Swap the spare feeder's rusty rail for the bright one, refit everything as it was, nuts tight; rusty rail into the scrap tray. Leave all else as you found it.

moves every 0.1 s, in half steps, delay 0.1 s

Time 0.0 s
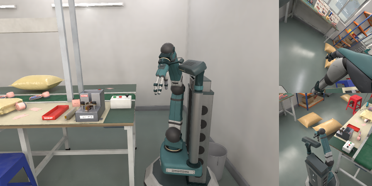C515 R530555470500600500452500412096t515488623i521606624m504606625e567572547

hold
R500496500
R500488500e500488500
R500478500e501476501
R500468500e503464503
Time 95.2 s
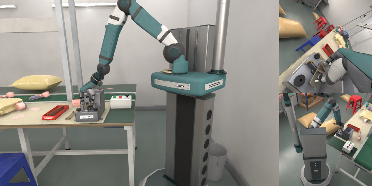C515 R419578500499599517400499500019t515523624i515571626m506543573e486447486

R462474476494500491500t500500501
R442488464490500487500t500503500i500499500m500501501
R442508464492500489500
R461522474494500491500
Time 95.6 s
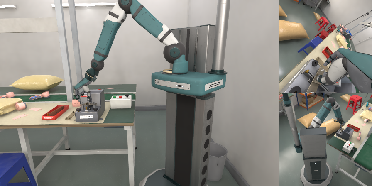C515 R412574495505599513400505500022t515520625i515572625m507543574e486446483

R483522486
R494510494
hold
hold
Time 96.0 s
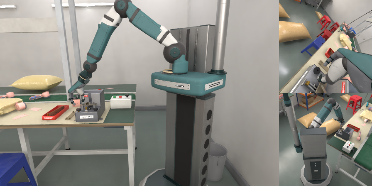C515 R407578491509599510400509500021t515522625i515571625m507544574e481451482

hold
R500522497
R500542497
R500544500
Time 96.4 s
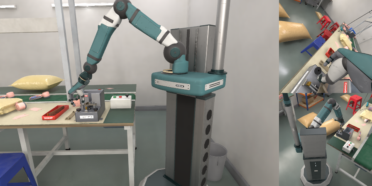C515 R407581491508599510400509499021t515522625i515571625m507544574e480452482

R500532500
R501518499
hold
hold
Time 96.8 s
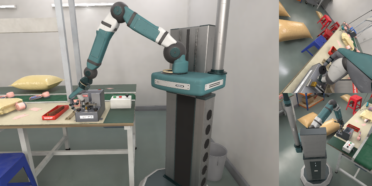C515 R406586491508599510400509499021t515522625i515571625m507544574e477457483

Rt500506500i500494500
Rt500512500i500488500
Rt500512500i500488500
Rt500504499i500496499
Rt501509497i502491497m500500498
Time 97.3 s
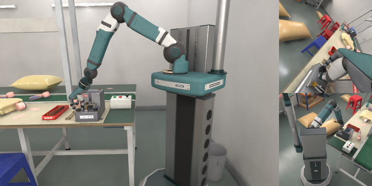C515 R406586491508599510400508499010t515529625i515564626m507544574e477457483

Rt502515494i503485494m500500497
Rt502518494i503483494
Rt502519494i503482493m500500497
Ri502482494m500500497
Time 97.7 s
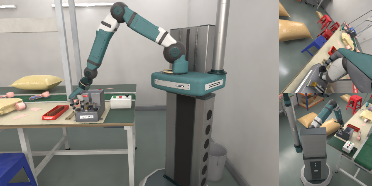C515 R406586491508599510400508499009t515530624i516563625m507544572e477457483

Rm500500497
Rm500500497
R500496500
R500478500m500500497
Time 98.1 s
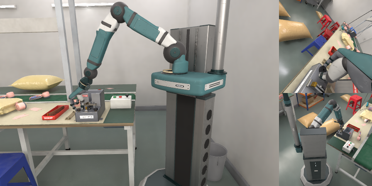C515 R406586491508599510400508499009t515530624i515563625m507544568e477457483

R501458501
R503444503m500500497
R504442507
R508458523500506500500m500501497
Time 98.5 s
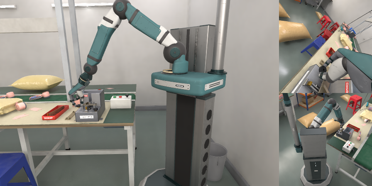C515 R407579491508599510400508500009t515530624i515563625m507544565e481451482

R514480540499510499500
R514498540499508499500
R511506531500506500500
R507506518
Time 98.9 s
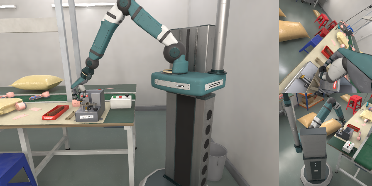C515 R409573497509599509400509505009t515530624i515563625m507545563e485447484

hold
hold
hold
R500504500
R499510499
